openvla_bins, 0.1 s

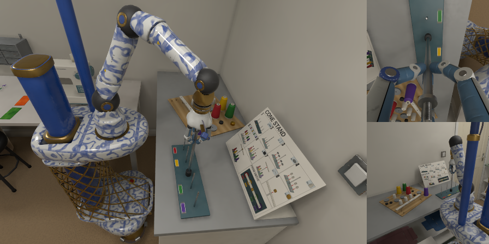R 45 69 691, -9 75 66, -91 -34 26, 6, tips 0 -12 146, 10 5 146, -9 5 146. Base. Camera 1603, 9 -75 -66

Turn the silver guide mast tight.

128 129 128 128 127 127 0 128 124 130 133 130 132 123 132 132 128 128 128
